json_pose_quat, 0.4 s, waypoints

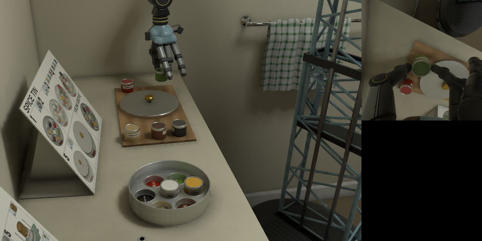R 311 -570 102, 0 5 -100, 12 99 5, 46, tips 0 -37 176, 30 115 165, 0 33 178, -30 115 165. Camera 1235 704 711, -55 -69 -47, -78 62 2
{"arm": {"position": [0.311, -0.570, 0.102], "rotation": [0.001, -0.058, -0.998, -0.025], "gripper": 0.046, "thumb": [0.000, -0.037, 0.176], "index": [0.030, 0.115, 0.165], "middle": [0.000, 0.033, 0.178], "ring": [-0.030, 0.115, 0.165]}}

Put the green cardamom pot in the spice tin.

{"arm": {"position": [0.346, -0.509, 0.142], "rotation": [0.001, -0.012, -1.000, -0.027], "gripper": 0.032, "thumb": [0.000, -0.034, 0.176], "index": [0.030, 0.114, 0.165], "middle": [0.000, 0.029, 0.178], "ring": [-0.030, 0.118, 0.162]}}
